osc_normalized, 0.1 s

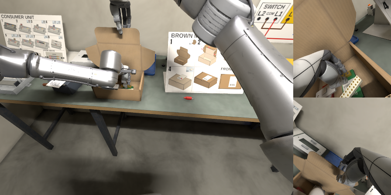R 757 51 294, 0 0 -100, 98 -18 0, 17, tips 16 34 134, 25 66 136, 6 67 135, -11 68 131. L 692 56 32, 0 0 -100, -98 18 0, 11, tips 16 -34 135, 25 -60 136, 6 -62 135, -11 -63 131. Base. Camera 137 -6 507, 68 -6 -73, -9 -100 0

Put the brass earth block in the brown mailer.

[0.000, 0.000, 0.000, 0.000, 0.000, 0.000, 0.83, 0.002, 0.012, 0.000, 0.000, -0.010, 0.000, 0.000, -0.010, 0.000, 0.000, -0.009, 0.000, 0.000, -0.001, 0.016, 0.000, 0.000, 0.000, 0.71, 0.000, 0.013, 0.000, 0.000, -0.014, 0.000, 0.000, -0.014, 0.000, 0.000, -0.018, -0.001, 0.000, 0.000, 0.000]
